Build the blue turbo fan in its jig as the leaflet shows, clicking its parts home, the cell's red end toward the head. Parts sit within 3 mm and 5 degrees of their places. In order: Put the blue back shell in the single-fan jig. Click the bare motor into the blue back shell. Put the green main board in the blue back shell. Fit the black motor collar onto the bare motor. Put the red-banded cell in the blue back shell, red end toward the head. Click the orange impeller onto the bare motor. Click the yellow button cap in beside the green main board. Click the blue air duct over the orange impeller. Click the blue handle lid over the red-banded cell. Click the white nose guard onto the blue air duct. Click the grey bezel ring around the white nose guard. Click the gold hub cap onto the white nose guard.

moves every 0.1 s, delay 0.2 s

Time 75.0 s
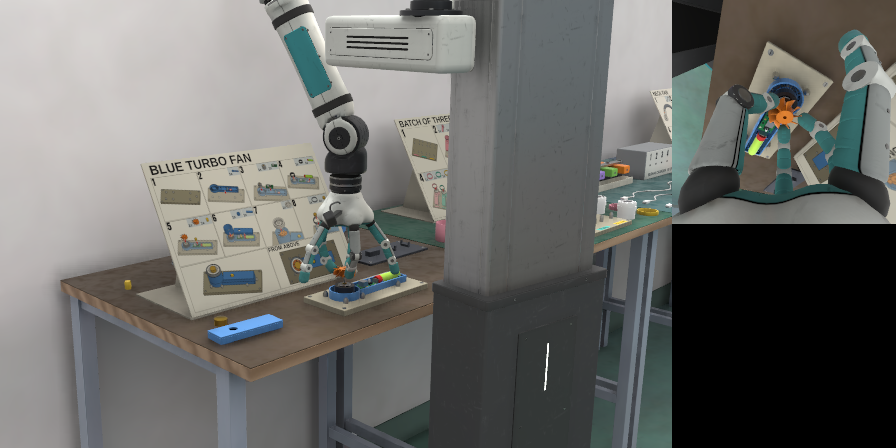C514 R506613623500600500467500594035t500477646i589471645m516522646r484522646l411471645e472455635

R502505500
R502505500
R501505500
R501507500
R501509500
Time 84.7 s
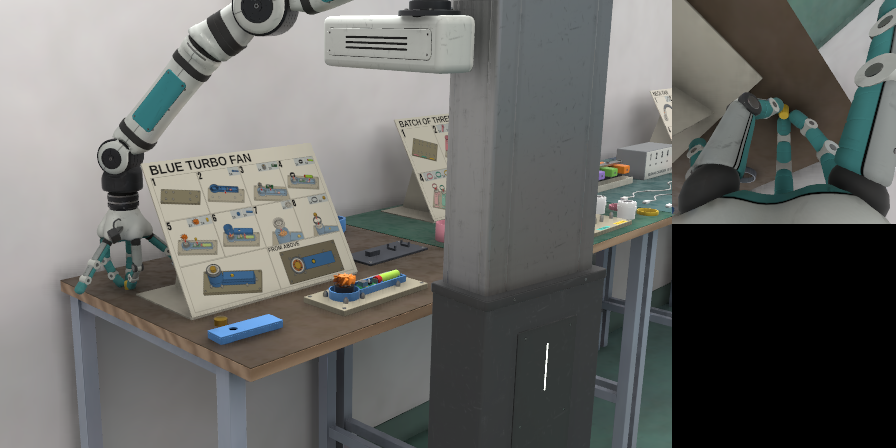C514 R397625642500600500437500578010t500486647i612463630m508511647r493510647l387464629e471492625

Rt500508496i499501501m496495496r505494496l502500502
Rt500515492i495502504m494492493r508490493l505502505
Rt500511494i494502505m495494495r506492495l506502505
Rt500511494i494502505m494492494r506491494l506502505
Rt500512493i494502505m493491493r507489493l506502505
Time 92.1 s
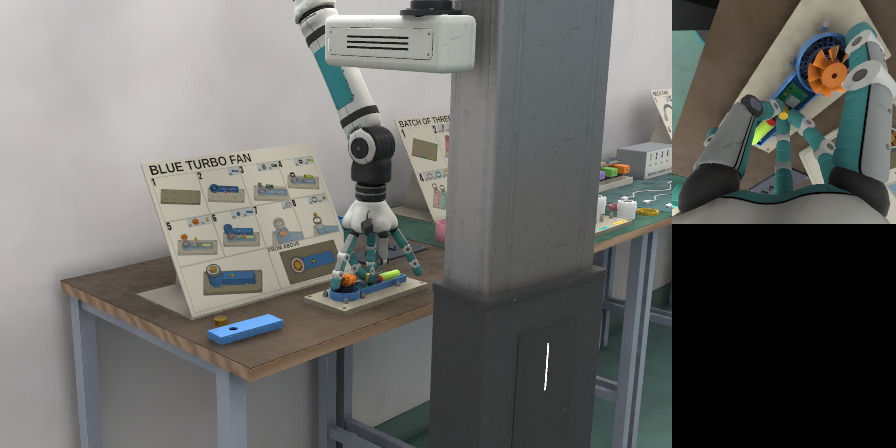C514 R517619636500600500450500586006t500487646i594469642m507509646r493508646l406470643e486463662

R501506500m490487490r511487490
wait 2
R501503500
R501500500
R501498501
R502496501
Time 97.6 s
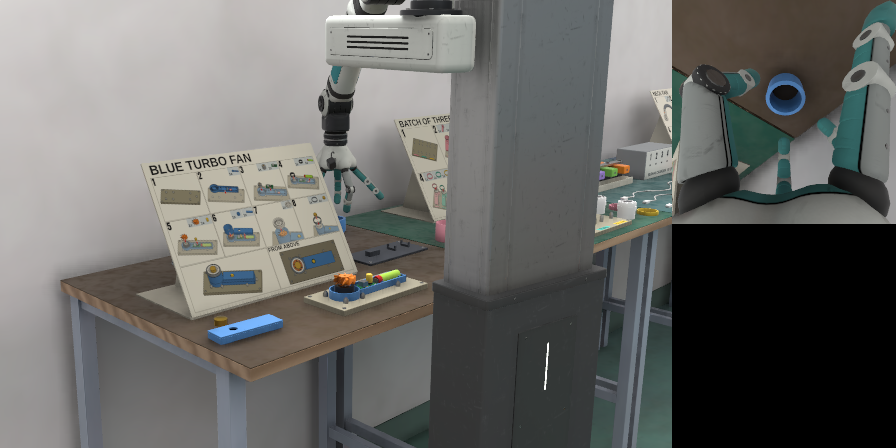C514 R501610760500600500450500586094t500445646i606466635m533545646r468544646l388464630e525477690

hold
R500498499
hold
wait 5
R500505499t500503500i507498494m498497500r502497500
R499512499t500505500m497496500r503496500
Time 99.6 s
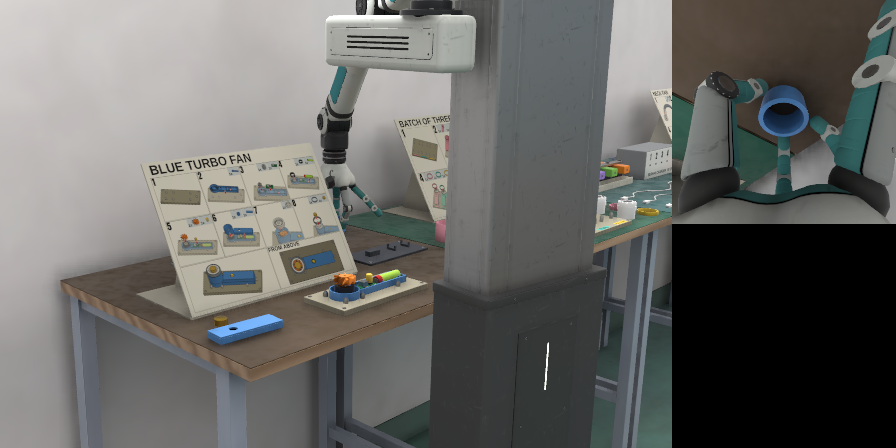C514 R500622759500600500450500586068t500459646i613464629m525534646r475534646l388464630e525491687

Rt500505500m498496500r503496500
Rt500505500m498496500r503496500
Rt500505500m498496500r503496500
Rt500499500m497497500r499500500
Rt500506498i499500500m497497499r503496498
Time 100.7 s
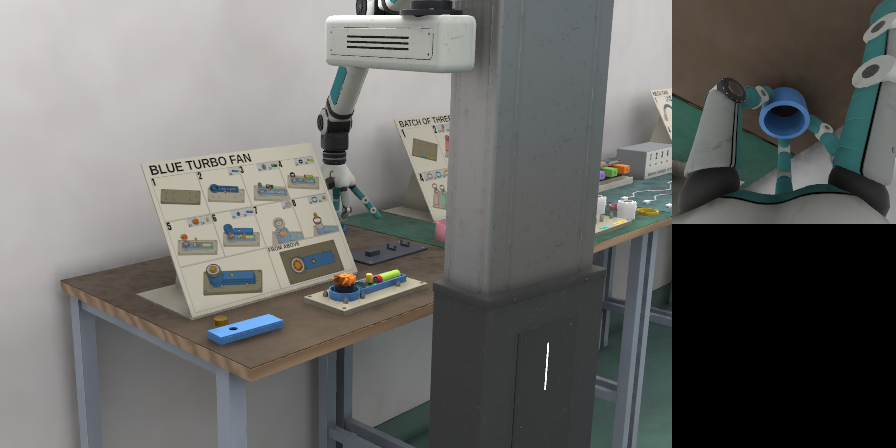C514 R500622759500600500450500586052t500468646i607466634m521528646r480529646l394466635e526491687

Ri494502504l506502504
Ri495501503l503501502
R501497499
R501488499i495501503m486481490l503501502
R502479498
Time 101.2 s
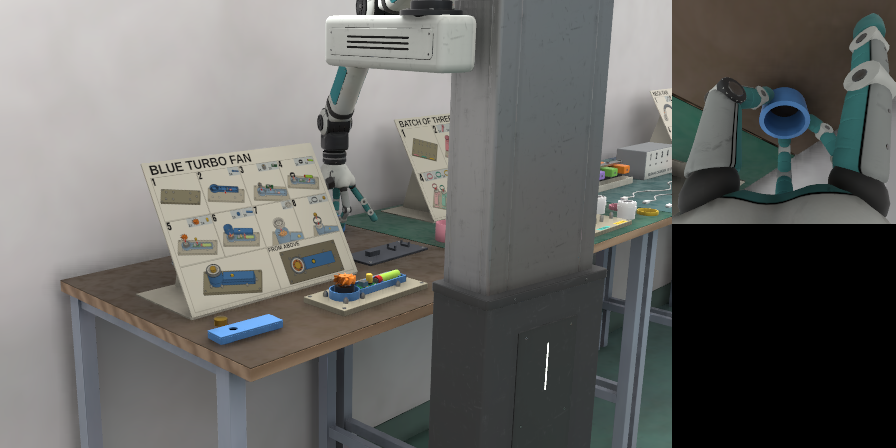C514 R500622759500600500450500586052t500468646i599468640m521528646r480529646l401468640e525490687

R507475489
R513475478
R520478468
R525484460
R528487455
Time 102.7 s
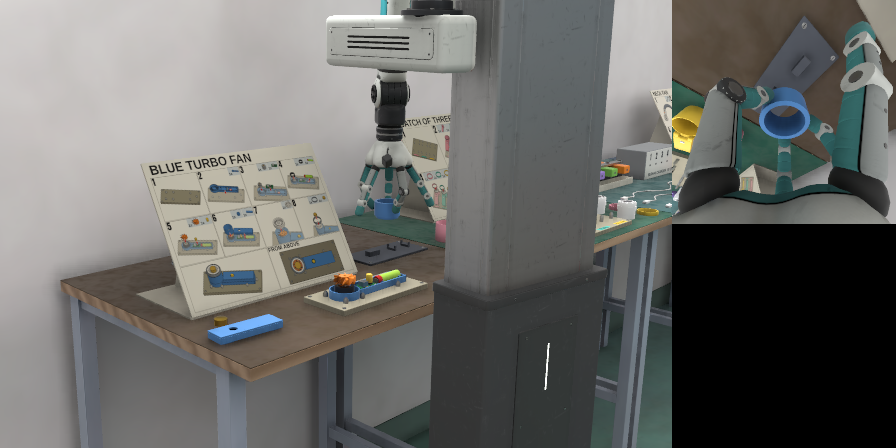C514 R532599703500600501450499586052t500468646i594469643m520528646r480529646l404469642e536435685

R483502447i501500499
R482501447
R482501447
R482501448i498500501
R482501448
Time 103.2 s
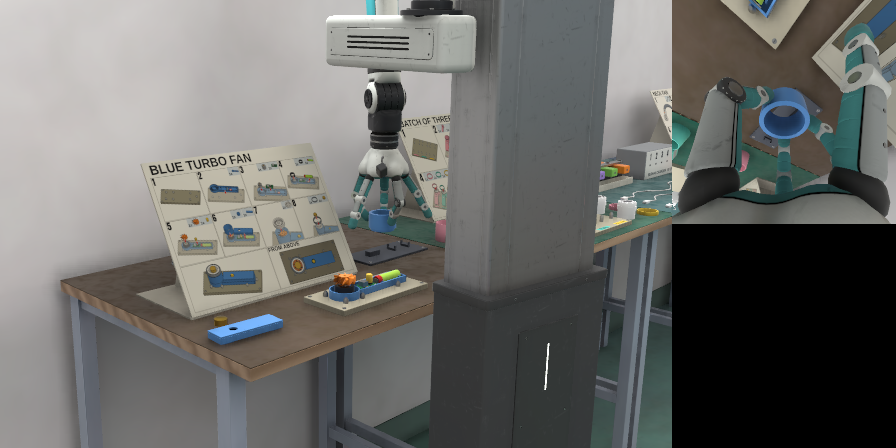C514 R524600674500600501450500586052t500468646i594470643m520528646r479529646l404469642e519436680

R482501448
R482502447
R482502448
R482501450
R484502453
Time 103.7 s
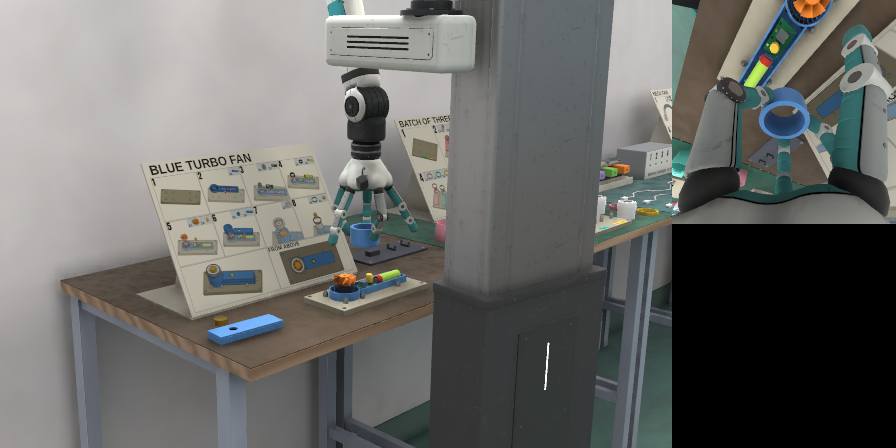C514 R514601646501600501450500586052t500468646i592470644m520528646r479529646l404469642e491441661

R485505457
R489509468
R494512482
R498509493
R501504498
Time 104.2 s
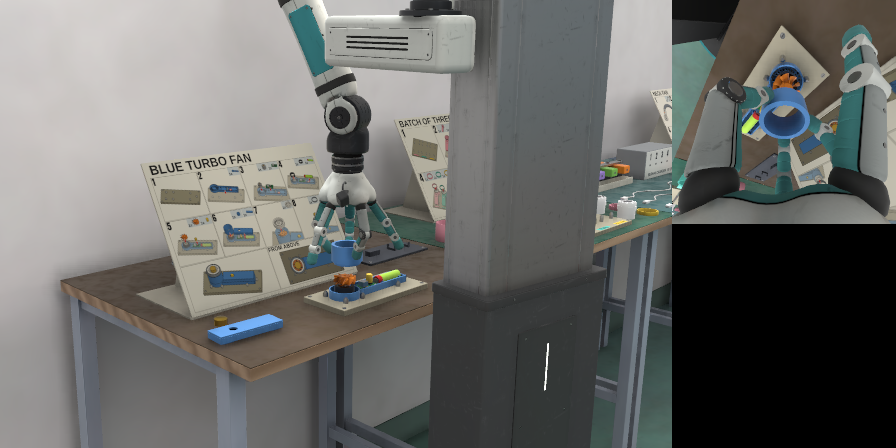C514 R506604624500600501450499586052t500468646i592470644m520528646r479529646l404469642e474447635

hold
hold
hold
hold
hold
R501499500
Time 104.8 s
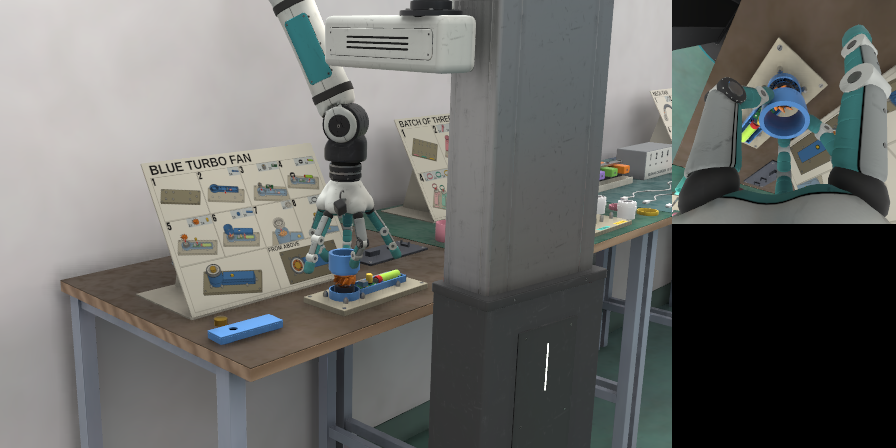C514 R505606623500600500450500586052t500468646i592470644m520528646r479529646l404469642e473448634

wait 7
R502504500
R502509500
R502511500
R502512500
R502513500
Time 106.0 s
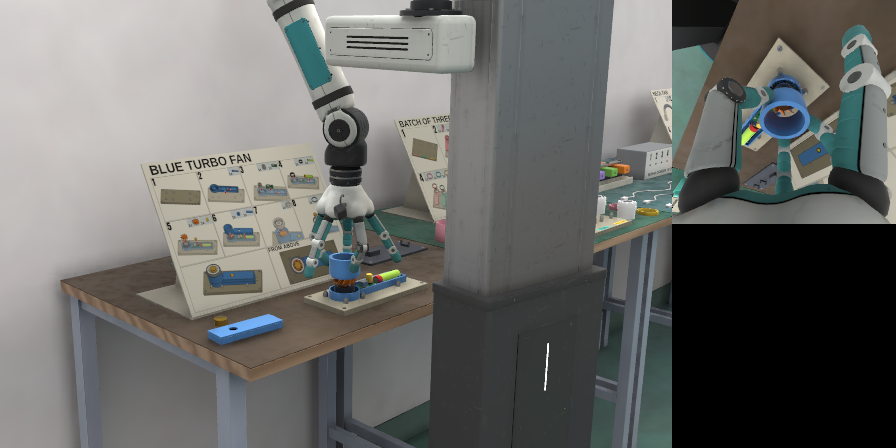C514 R505609623500600500450500586052t500468646i592470644m520528646r479529646l404469642e473450634

R501512500
R501510500
R501508500
R501506500
R501505500
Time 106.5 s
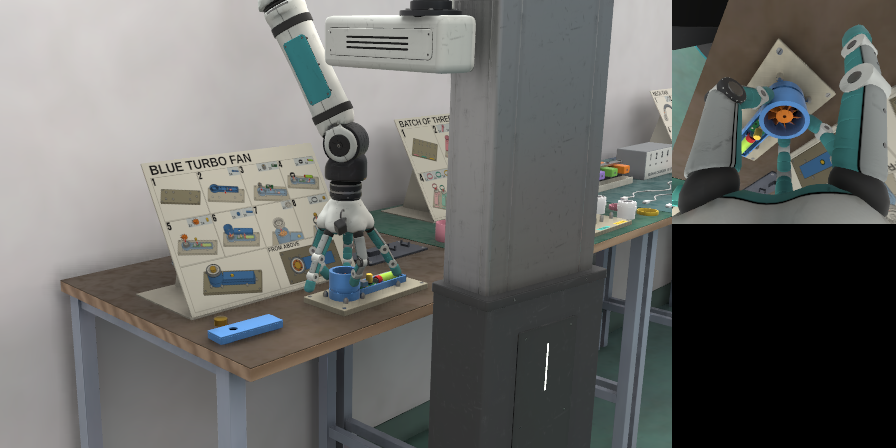C514 R506616623500600500450500586052t500468646i592470644m520528646r479529646l404469642e471459635

R501507500
R501509500
R501509500t500525487m487482491r514480490
R501509500
hold
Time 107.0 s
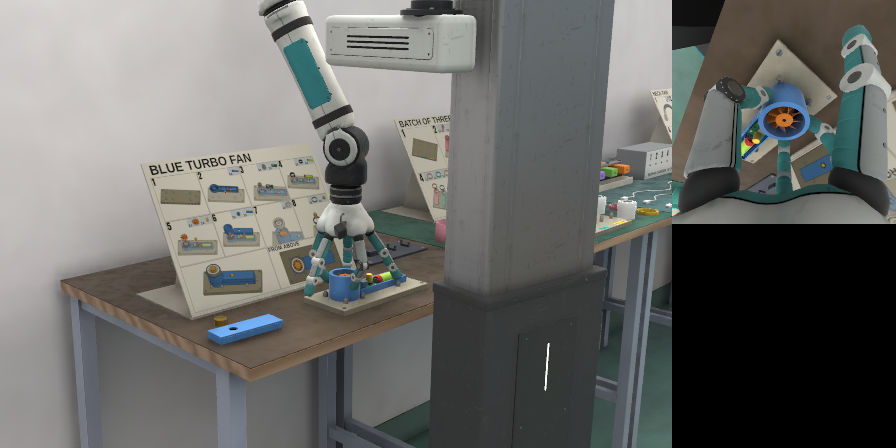C514 R506617623500600501450499586052t500468645i592470644m520528645r479529645l404469642e471460635

hold
R501505500
R501501500
R501498500
R501496500
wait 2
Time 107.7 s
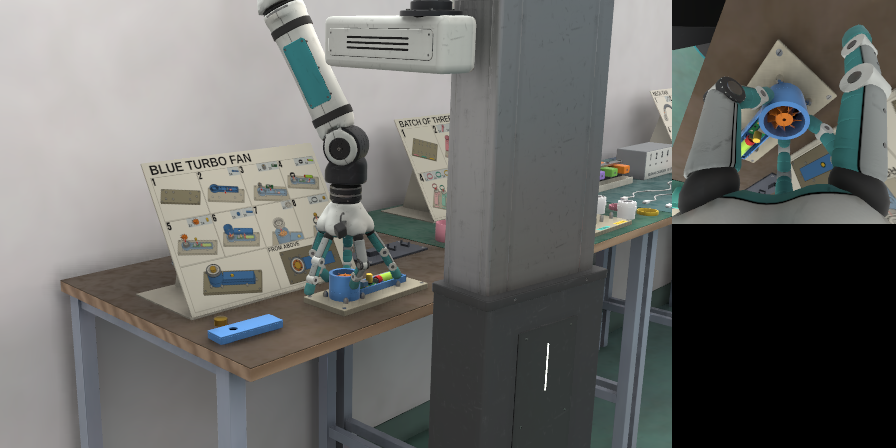C514 R505616623500600501450499586052t500468645i592470644m520528645r479529646l404469642e471459635

hold
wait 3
R501500500t500513495m493490496r508489496
R501501500500501500500t500501500m500499500r500499500
Rt500499500m500501500r500501500
Rm500501500r500501500
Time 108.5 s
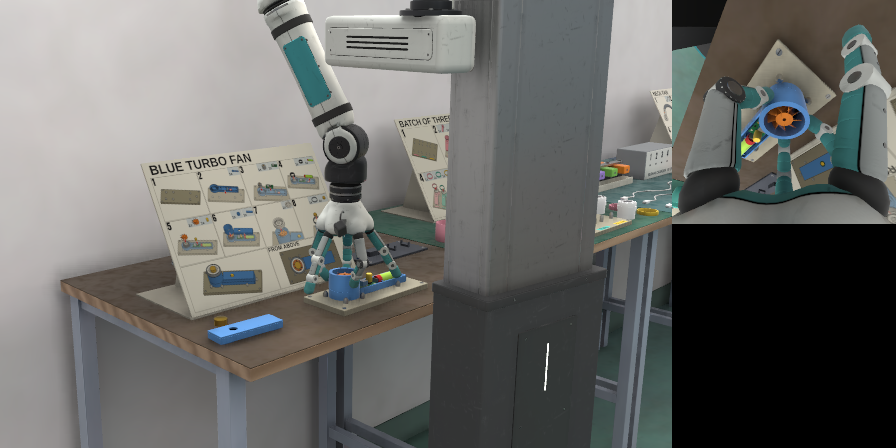C514 R505616623500600500450500587054t500467646i592470644m521529646r479529646l404469642e471459635

Rt500500499m500501500r500501500
Rr499501500
Rt500497500m502503500r498502500
Rt500497500
Rm501502500
R501497500t500498500i510497494l492497494
R501485500t500494501i512496492m503503500r497503500l491497493
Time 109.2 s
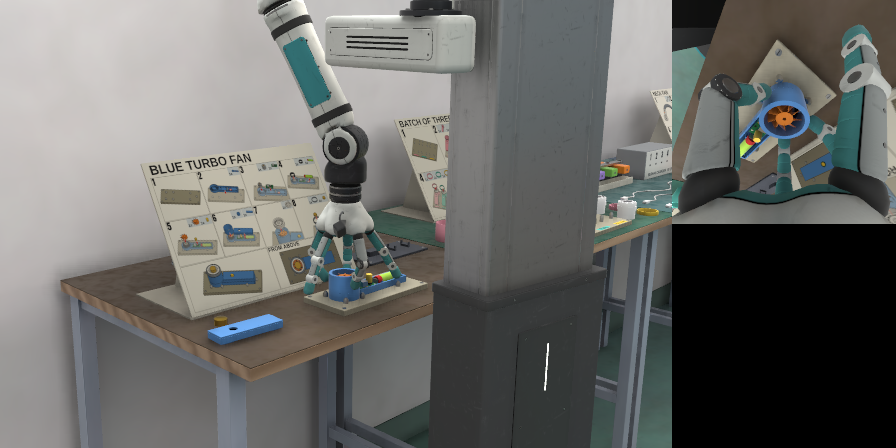C514 R505616623500600500450500587063t500462646i592470644m523533646r477533646l404469642e471459635

R499474497t500491501i512496492m505506500r495506500l490497493
R487476485500497500500i510497492l490497492
R472485472500494500500t500495500i509497492l492497493
R463494464500493500500i507498494
R462500462500492500500l496499496
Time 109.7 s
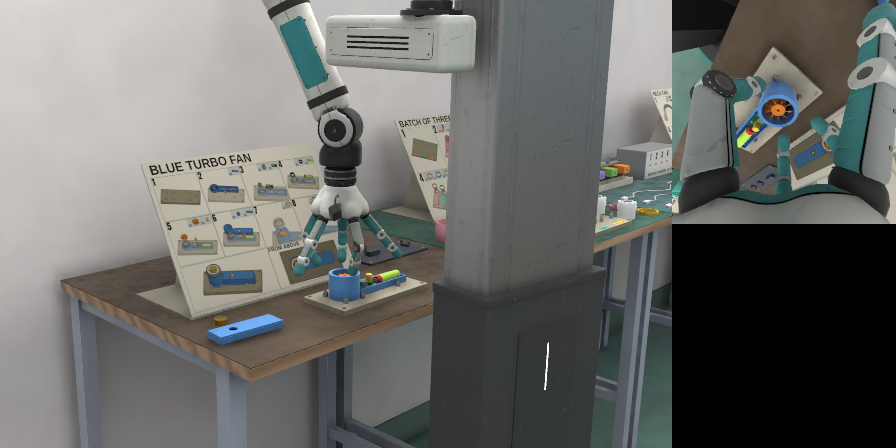C514 R499607617500600500447500585078t500453646i608465634m527538646r472538647l391465632e470447622

R462505462499492500500
R462508463499492500500i501500499
R464510465499492501500l497499497
R467510468499493501500
R474509475500494500500
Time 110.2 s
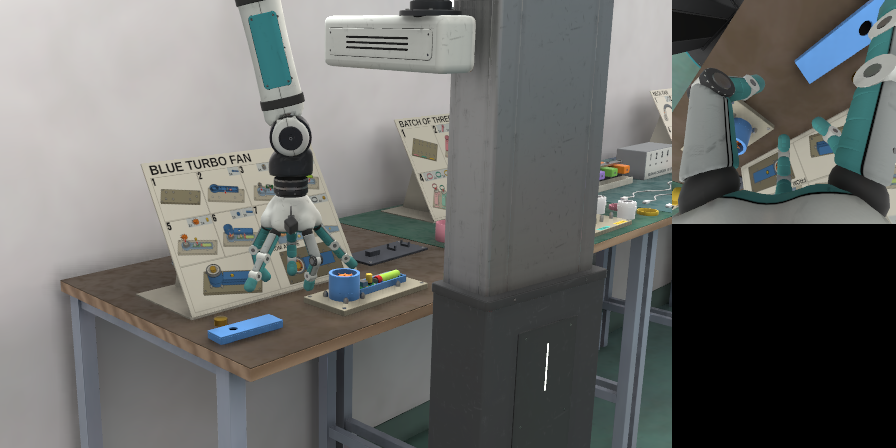C514 R478610596500600500435500576080t500452646i613464629m528539646r472539647l390465632e470446595

R481506482500496500500l496499496
R491503491
hold
Rl498499498
hold
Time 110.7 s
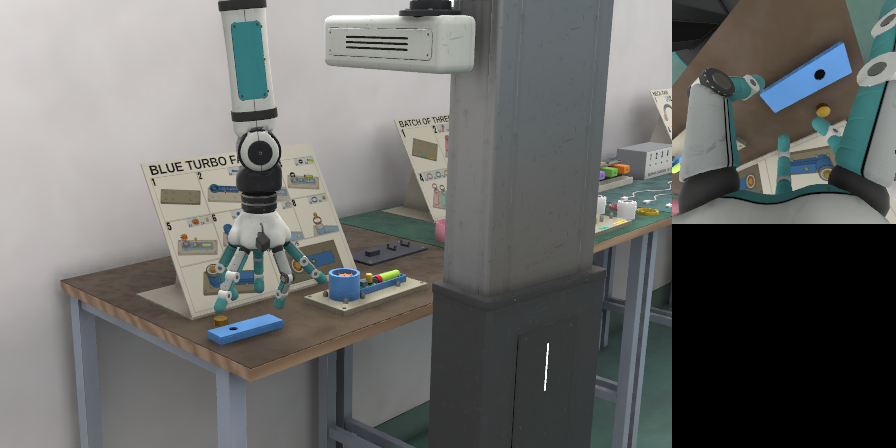C514 R469613588500600500430500572080t500452646i613463629m528539646r472539647l389464631e470449588

Rl497499497
hold
R501499500500499500500
hold
hold
hold
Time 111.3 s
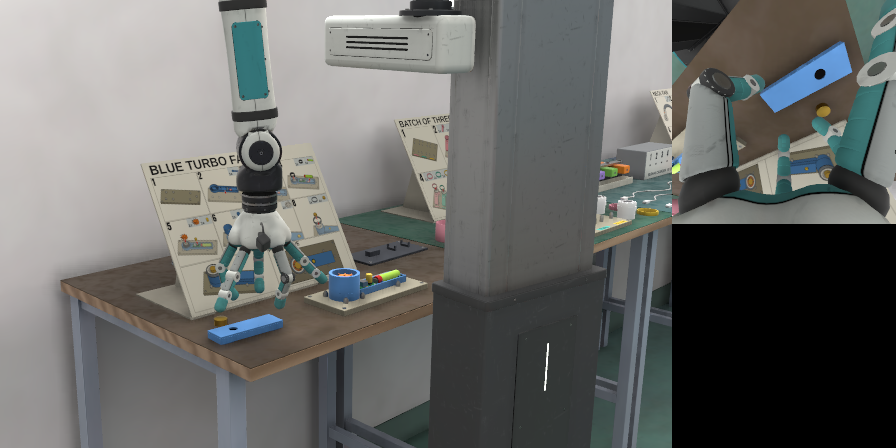C514 R469613588500600500430500571080t500452646i613463629m528539646r472539647l389464631e470449588

R500506499t500503500m499497500r502497500l498499498
R499512498t500505500m498496500r503496500
R499516498
R500517498500499500500t500505500m497497500r503496500
R500515499t500504500m497497500r503496500
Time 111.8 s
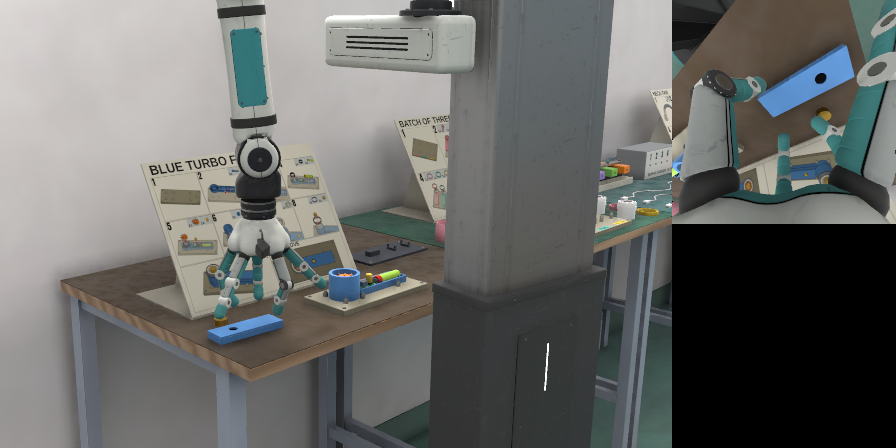C514 R468618587500600500430500571072t500456646i613463629m526536646r474536647l387463629e469453587

R501512500t500504500m497497500r503496500
R501509500t500504500m498497500r503496500
R501506500t500504500m498497500r503496500
R501503500t500504500m498497500r503496500
R501501500t500504500m498497500r503496500
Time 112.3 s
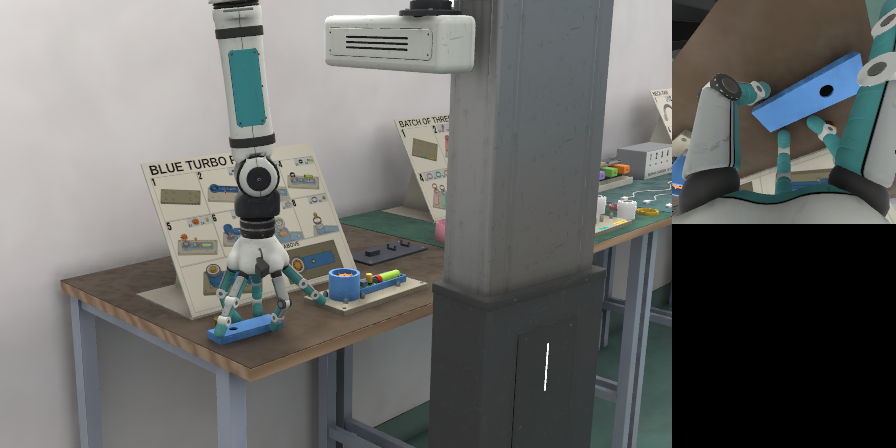C514 R468624587500600500429500571061t500462646i613463629m523532646r478531646l387463629e468459587

Rt500504500m498497500r503496500
Rt500504500m498497500r503496500
Rt500504500m498497500r503496500
Rt500504500m498497500r503496500
Rt500504500m498497500r503496500
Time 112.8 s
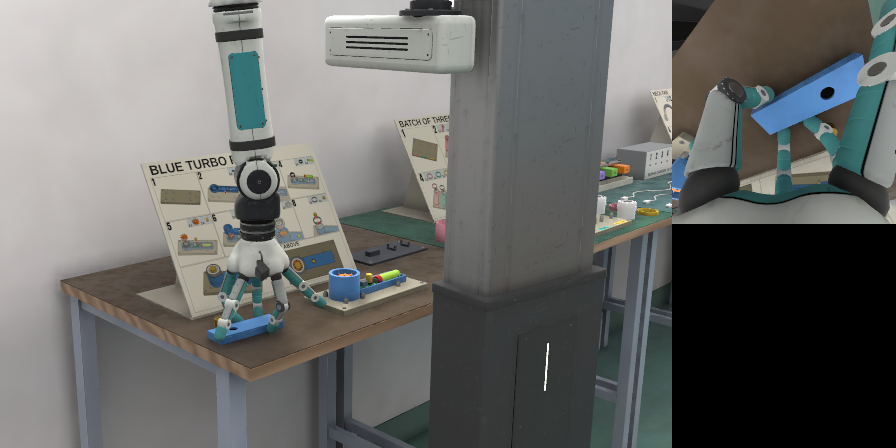C514 R468625587500600500429500571047t500469646i613463629m520527646r482524647l387463629e468460587

Rt500499500m498497500r501500500
Rt500505498i499500501m498497499r503496498
Rt500514493i495501505m493491495r508489494l503501503
Rt500523488i494502505m489485491r511483490l506502505
Rt500524488i494502505m489483491r512482489l508502507
Ri494502505r510481489l506502505
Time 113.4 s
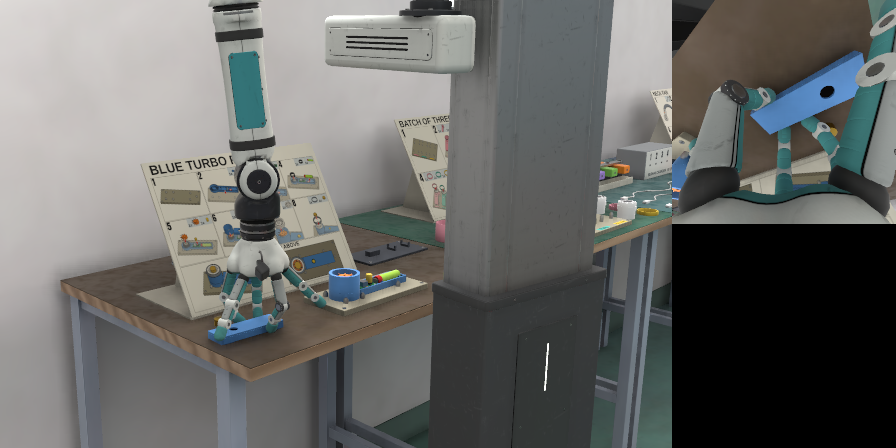C514 R468625587500600500429500571041t500471646i611464631m517525645r485522646l388464630e468460587

Ri494502505m491484492l506502505
Rt500522488i494502505l506502505
Ri494502504m492484492r509481490l505502504
hold
R501498500
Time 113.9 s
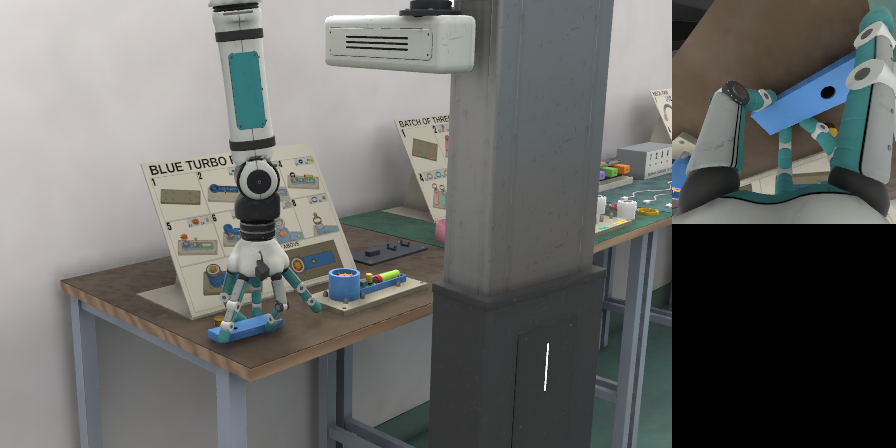C514 R468625587500600500429500571039t500472646i602467639m516524645r486522646l398467639e468460587

R501490501i496501502r508480489
R501479501i495502503
R501467500
R503460502i495502502r508480490
R512462512
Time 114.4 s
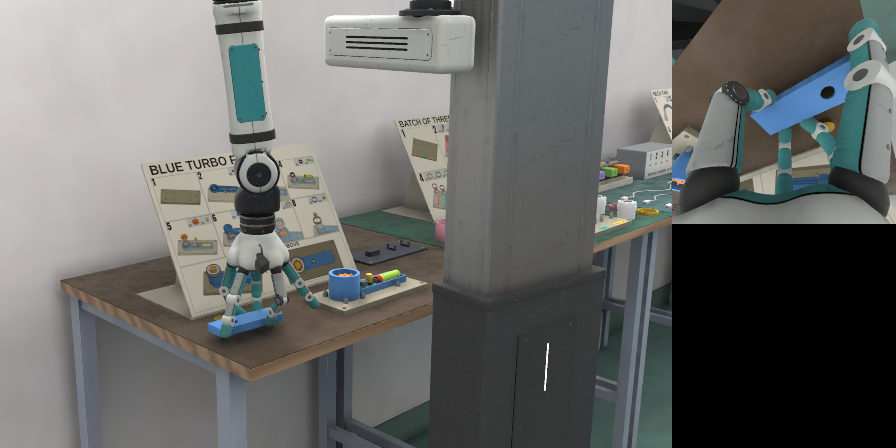C514 R468619587500600500429500570039t500472646i595469642m516524645r486522646l400468640e469452587

R524469523499499500500
R532481531i498501501m493484493r507479490
R536491535
R538497537
R538499537501499500500
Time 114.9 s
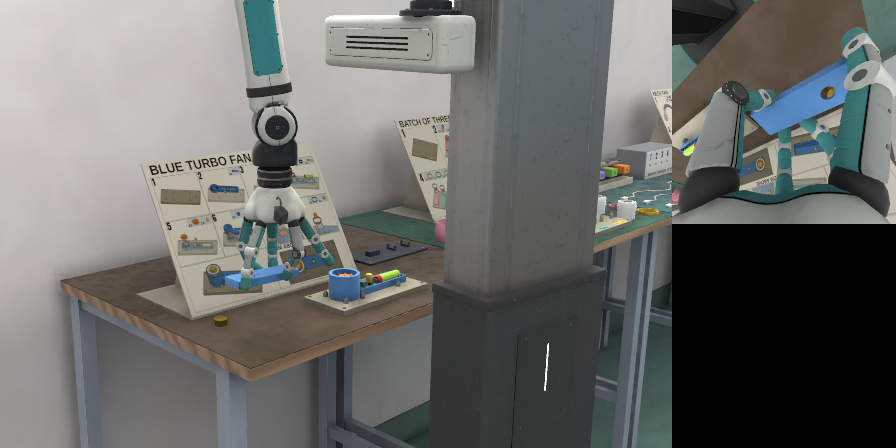C514 R479603597500600499428501570039t500472646i590471644m516524645r485522646l400468640e472439600

R538500537
R538500537
R539499537500499500500m494483492r507479489
R538499537
R536500535
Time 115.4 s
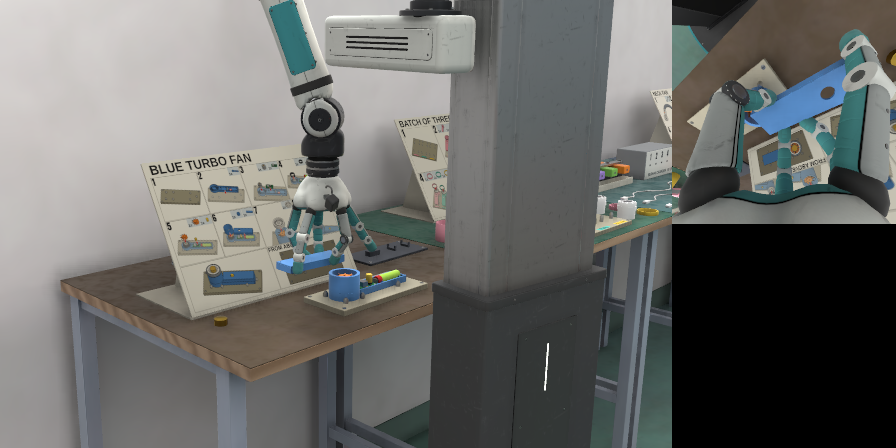C514 R499603618500600499428500569039t500472646i589471645m516524645r485522646l400468640e473443629

R534500533
R534500532501499500500
R534502531m495483492r506478489
R531507529
R526515525
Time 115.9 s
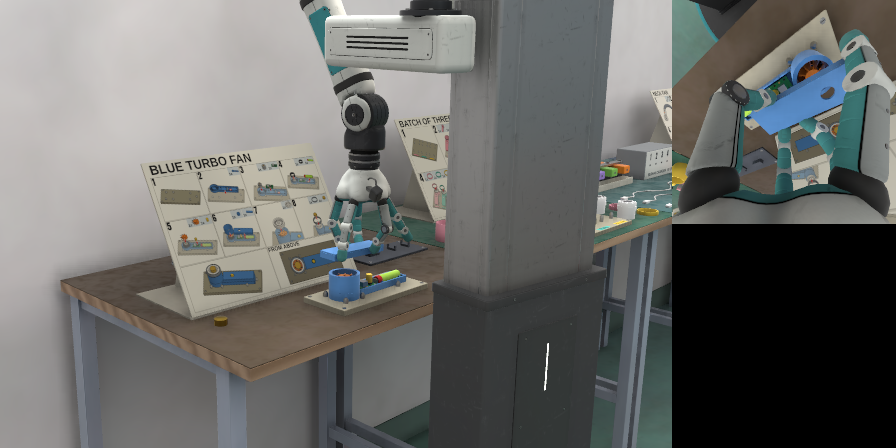C514 R518603636499600499426500568039t500472646i589471645m516524645r485522646l400468640e493446666

R519520518
R509520509
R503514502
R501506499
R500501499m496483493r506479489
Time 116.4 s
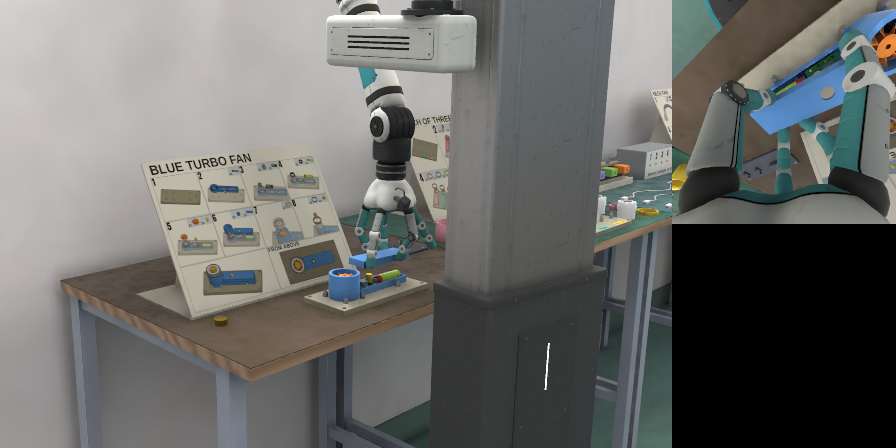C514 R528611646499600499426500568039t500471646i589471645m516524645r485521646l400468640e507454679

hold
hold
hold
hold
hold
R500503500500498500500
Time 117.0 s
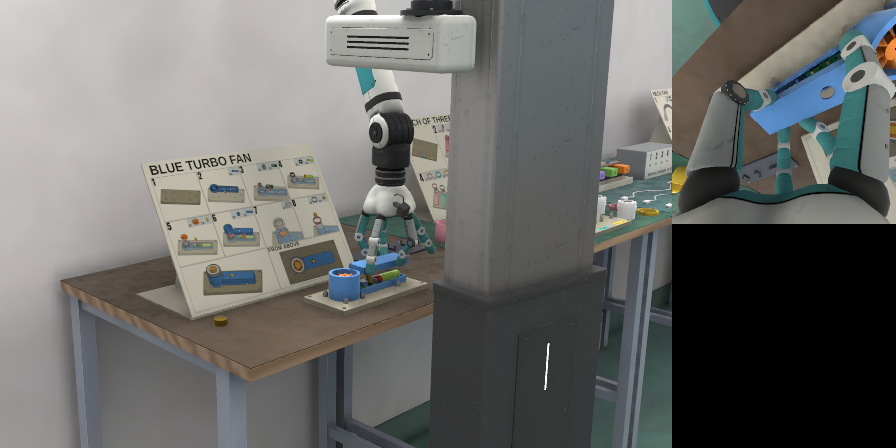C514 R527613646500600499426500568039t500471646i589471645m516523645r485521646l400468640e506456679

R499507499500496500500m497484494r505479490
R499510499
R500511500501499500500
R501510500
R501508500
R501507500
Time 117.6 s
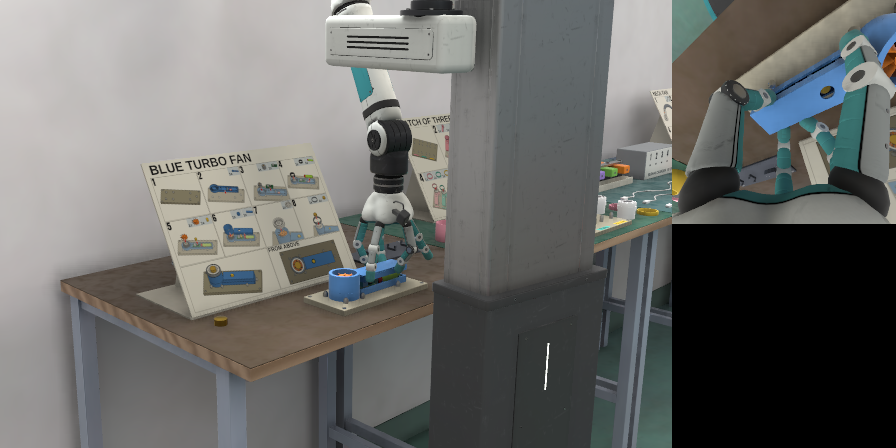C514 R527618646500600500424500565039t500471646i589471645m516523645r485521646l400468640e504462679

R501506500
R501508500
R501509500
R501510500m490485492r512484490
R501511500
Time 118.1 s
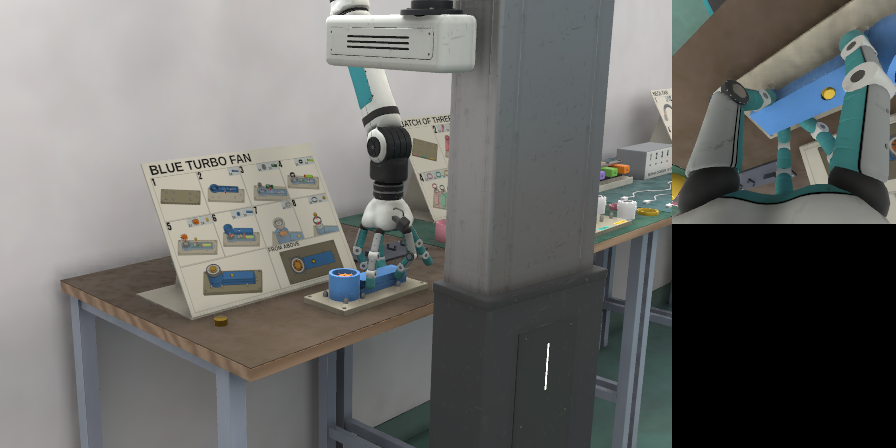C514 R527620646500600500424500565039t500471645i589471645m516523645r485521645l400468640e504464679

hold
hold
R500504500
R500500500
R501497500
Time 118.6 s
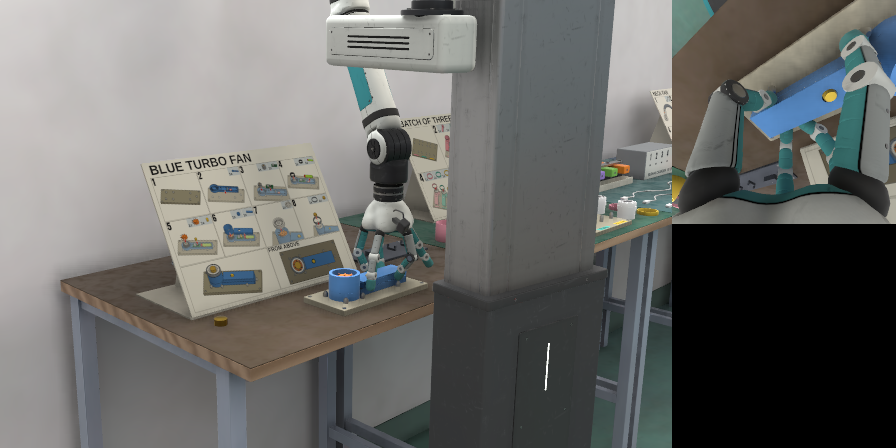C514 R527620646501600500424501565038t500473644i589471645m513525644r488523645l400468640e504464679

R501495500
R501495500
hold
hold
hold
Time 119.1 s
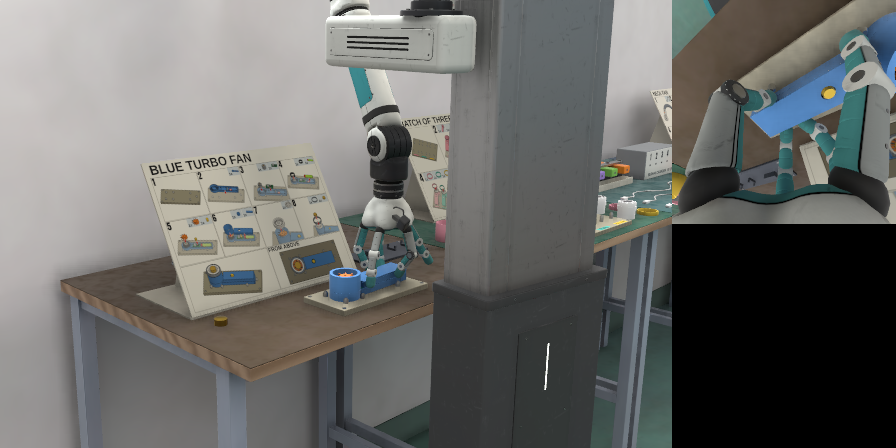C514 R527619646500600500424500565038t500472645i589471645m514524645r488522645l400468640e504463679

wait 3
R500501500500501500500t500512495m496492496r504491496
R500502500500502500500t500499500m500499500r500499500
Rm500501500r500501500
R501500500m501501500r500501500
Rt500500499m501501500r499501500
Rm501501500
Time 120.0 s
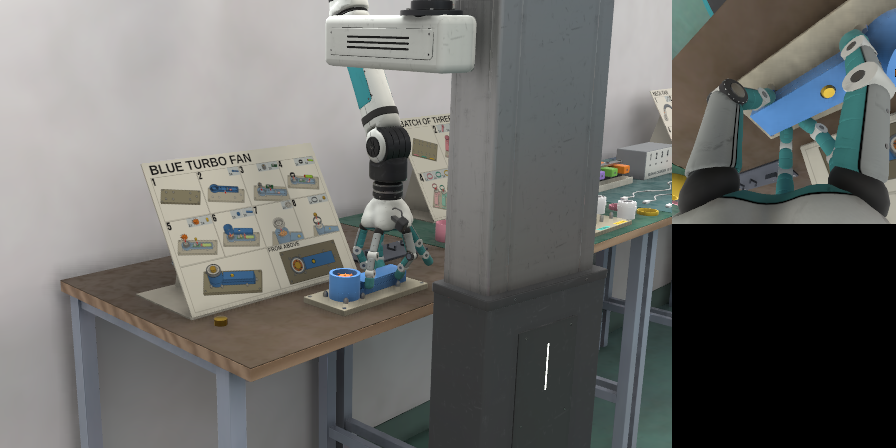C514 R527620646501600500425500566042t500470646i589471645m515525645r487524646l400468640e504463679

R501497499
R501486499t500496500i502499499m503503500r497503500l499500499
R501475503t500490501i511496494m506506501r492508500l494498495
R503474518t500487502i513495492m509509501r489510501l491497493
R505479534t500487501i513496492m510510501r489511501l491497493
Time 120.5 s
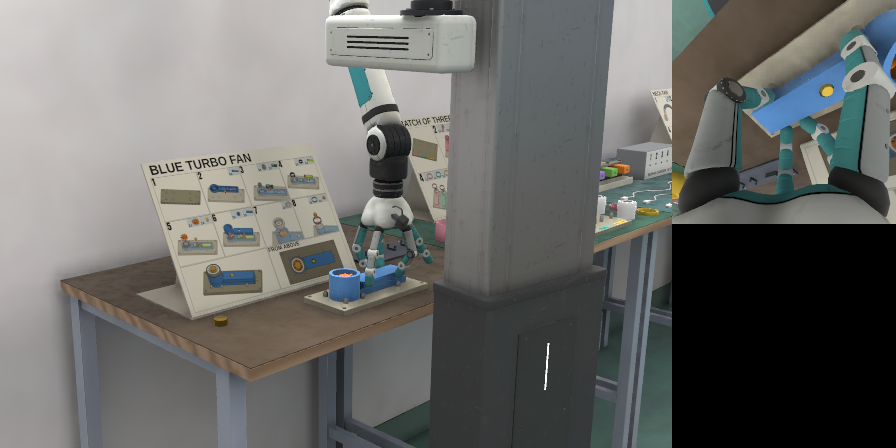C514 R527616646500600500425500566047t500467645i590471644m517527645r485526646l401468641e505457678

R506485545t500491501i512496491m508509501r491509501
R506489550t500495500i509497493l493497493
R505491552i508497494r497503500
R505492552m501501500l495498496
R505492551500500500500
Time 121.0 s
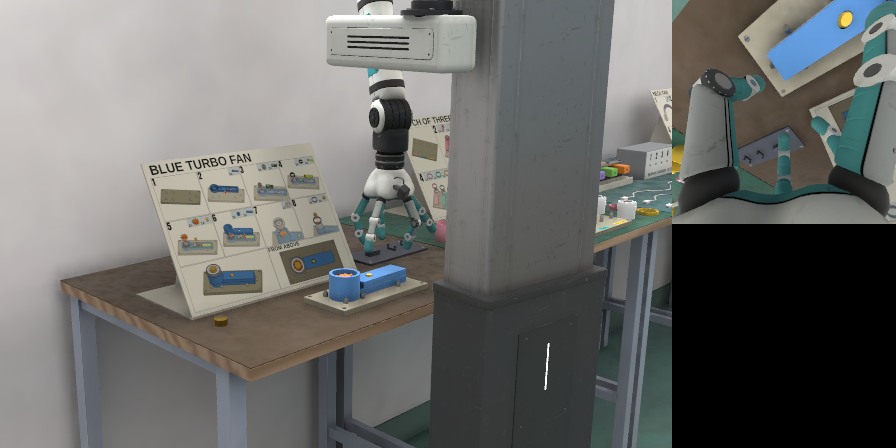C514 R529607667500600500425500566080t500452647i609465633m528539647r472539647l391465633e523443685

R505493551i501500499
R502494552
R497495552
R489498550500501500500
R483501547
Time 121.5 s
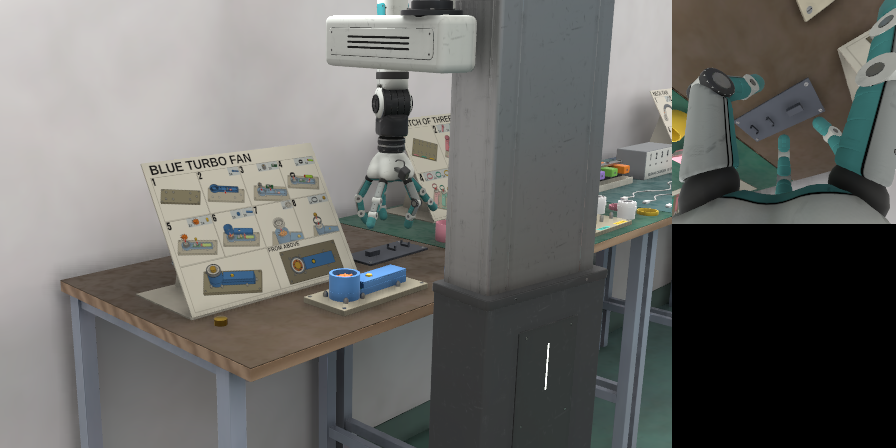C514 R530603696500600500425500566081t500451646i612464629m528540647r471540647l387463629e533439686

R476504544500501500500
R470507541501501500500
R465508536501502500500
R460508530
R455507522500501501500
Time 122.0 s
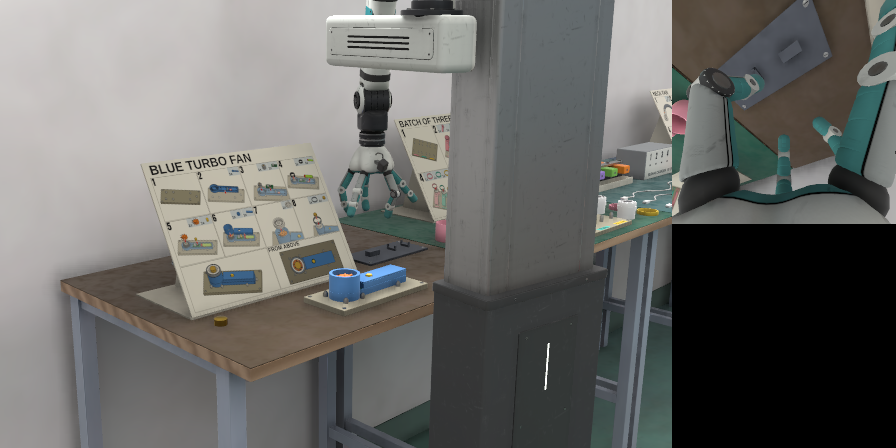C514 R520605719500600499426501567081t500451646i613463629m528540647r471540647l387463629e529446687

R452507513501501501500
R450506504501502500500
R449505496
R449504493500501501500
R449503492500501501500
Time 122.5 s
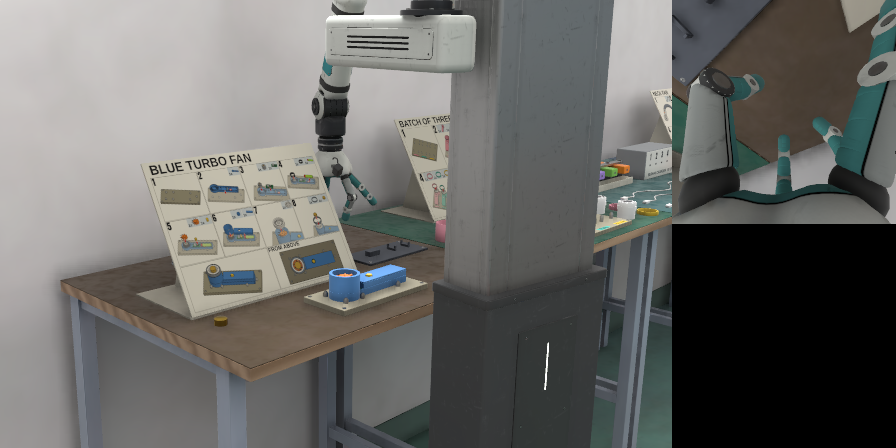C514 R492610729501600499428501570081t500451646i613464629m528540647r471540647l387463629e513459684

R450503491500502501500
R450504491
R453504492501501501500
R457503492500501500500
R466502494500501500500
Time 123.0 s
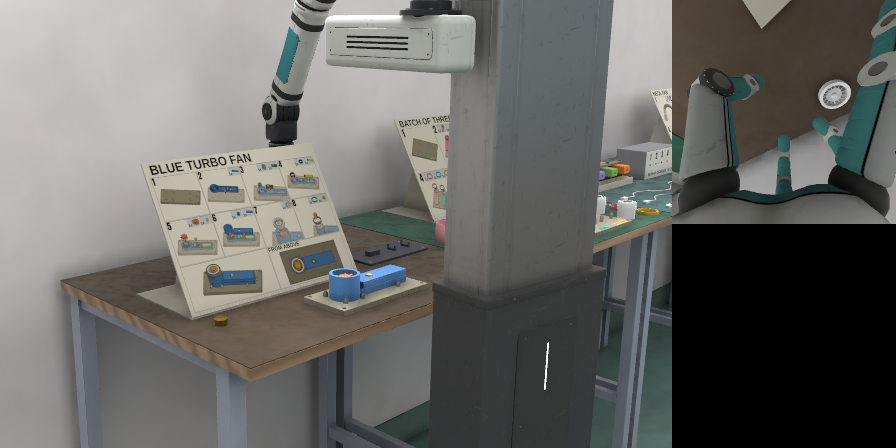C514 R464612725500600499430501572081t500451646i613464629m528540647r471540647l387463629e499468676

R476501496500501501500
R489500498
R498499499
hold
hold
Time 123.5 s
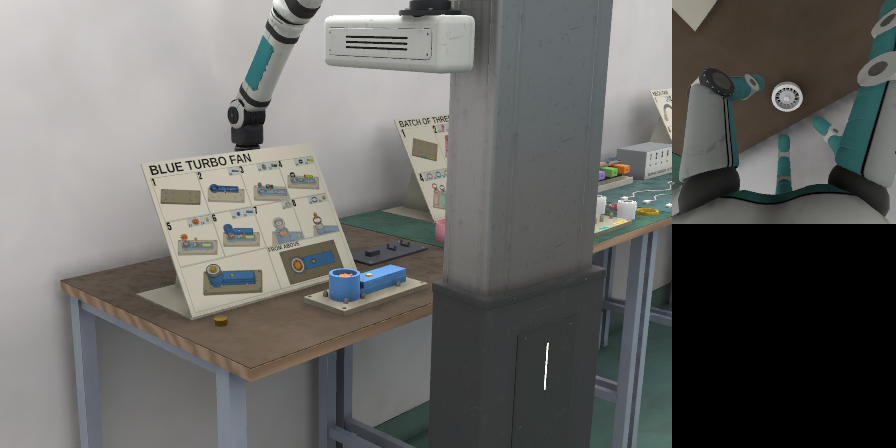C514 R450613722500600499431501573081t500451646i613464629m528540647r471540647l387463629e495474672

hold
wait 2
R500505500t500503500m498497500r502497500
R499511501t500505500m497495500r503496500
R499515501r503496500
R499516501t500505500m497495500r503496500
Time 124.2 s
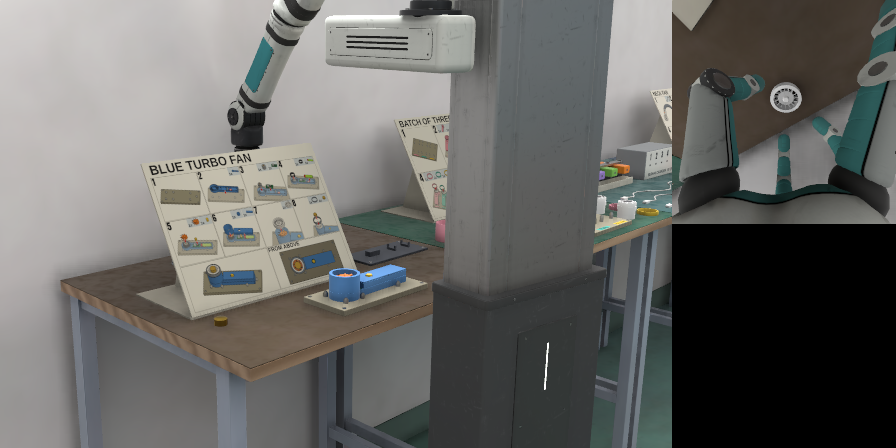C514 R449616722500600499431501573077t500454647i613464629m527538647r473538647l387463629e495477672

R500515500t500505500m497495500r503496500
R501512500t500505500m497496500r503496500
R501508500t500505500m497496500r503496500
R502506500t500505500m497496500r503496500
R501503500t500505500m497496500r503496500
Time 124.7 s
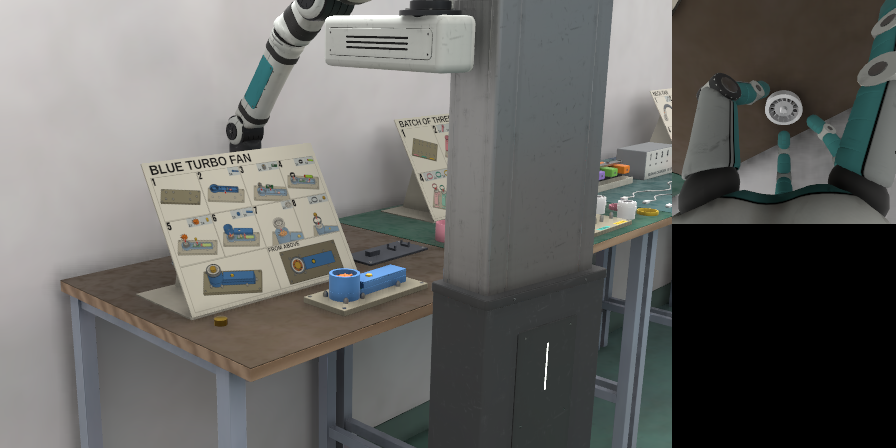C514 R449623723500600499431501573062t500461646i613464629m523531647r477532647l387463629e496487671

Rt500505500m497496500r503496500
R501499500t500505500m497496500r503496500
Rt500505500m496495500r503496500
Rt500505500m496495500r503496500
Rt500499500m499499500r503496500
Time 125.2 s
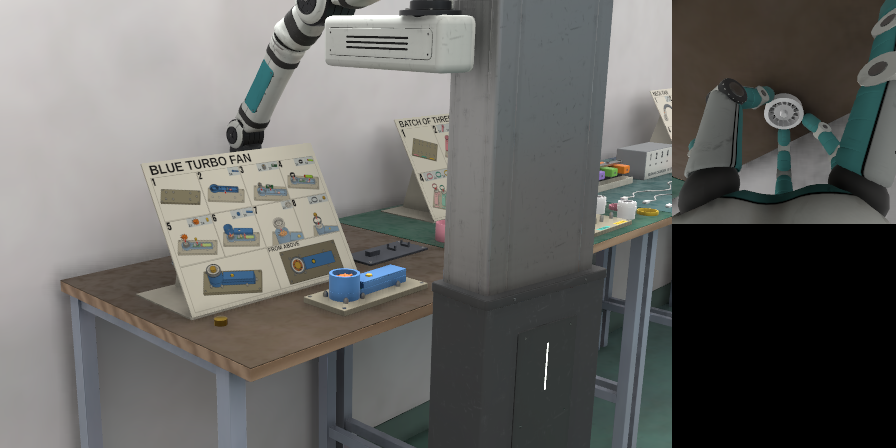C514 R449625723500600499431500573047t500469647i613464629m519525647r481526647l387463629e496488671

Rt500503498i499500501m497497498r502497498
Rt500509496i495501504m495493496r505494497l504502504
Rt500515494i494502505m492490495r507491495l506502505
Rt500515494i494502505m492490495r507491495l506502505
R501497499i494502505m492489495r507490495l506502505
R501489499i494502505l506502505
